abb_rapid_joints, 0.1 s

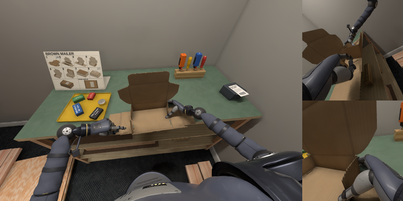R joints 0 47 -20 100 91 -23 5, 515 -212 900, 17 78 -61, 98 -6 19, 96, tips 21 -13 123, 21 97 126, 4 106 126, -12 107 122, -28 104 102. L joints 3 26 -6 107 83 -77 -69, 425 129 905, 14 -41 -90, -10 90 -43, 0, tips 33 -78 94, 29 -110 121, 6 -40 64, -10 -38 59, -22 -38 55. Torso joints 766. Base. Head -13 49. Camera 127 -19 1475, 64 -15 -75, -23 -97 0
T_ROB_R: MoveAbsJ [0.5,47.4,-19.8,100.4,91.1,-22.9,4.9], vmax, fine, tool0;
T_ROB_R: g_MoveTo 96.0;
T_ROB_R: Set_thumb [21.3,-13.4,122.8];
T_ROB_R: Set_index [20.6,96.7,126.2];
T_ROB_R: Set_middle [3.7,106.4,125.6];
T_ROB_R: Set_ring [-12.5,106.9,121.8];
T_ROB_R: Set_little [-28.1,103.9,102.5];
T_ROB_L: MoveAbsJ [3.0,25.8,-6.1,107.3,83.2,-76.8,-69.3], vmax, fine, tool0;
T_ROB_L: g_MoveTo 0.0;
T_ROB_L: Set_thumb [32.9,-77.6,94.5];
T_ROB_L: Set_index [28.5,-110.2,120.9];
T_ROB_L: Set_middle [5.6,-40.2,63.7];
T_ROB_L: Set_ring [-9.9,-37.6,58.8];
T_ROB_L: Set_little [-21.8,-37.8,54.5];
Set_torso [766.1];
Set_base [0.0,0.0,0.0];
Set_head [-13.4,48.7];

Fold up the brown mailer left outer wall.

T_ROB_R: MoveAbsJ [-0.2,46.0,-19.5,99.4,92.4,-22.4,0.8], vmax, fine, tool0;
T_ROB_R: g_MoveTo 95.8;
T_ROB_R: Set_thumb [3.6,-10.6,122.0];
T_ROB_R: Set_index [20.9,95.5,126.7];
T_ROB_R: Set_middle [3.9,106.3,125.9];
T_ROB_R: Set_little [-28.0,104.1,102.5];
T_ROB_L: MoveAbsJ [-12.1,26.8,1.2,119.4,78.8,-67.8,-70.0], vmax, fine, tool0;
T_ROB_L: Set_thumb [33.0,-77.7,94.3];
T_ROB_L: Set_index [28.5,-110.1,121.0];
T_ROB_L: Set_middle [5.6,-40.2,63.6];
T_ROB_L: Set_ring [-9.7,-38.1,59.0];
T_ROB_L: Set_little [-21.6,-37.8,54.5];
Set_base [0.1,0.0,0.0];
Set_head [-13.3,48.7];
